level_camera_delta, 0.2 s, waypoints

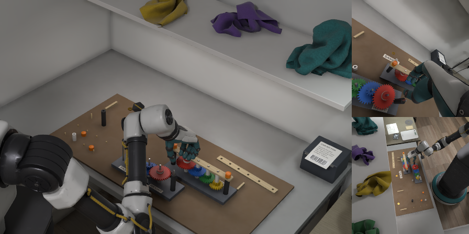R 64 1134 1332, 0 100 0, 73 0 69, 23, tips 15 28 125, 21 66 126, 4 65 125, -13 66 122, -27 67 110. Base. Camera 1263, 3 60 80, 100 -5 0

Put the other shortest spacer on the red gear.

R534512592500477500499t500499499m499500500r500500500l500500500 B500499500
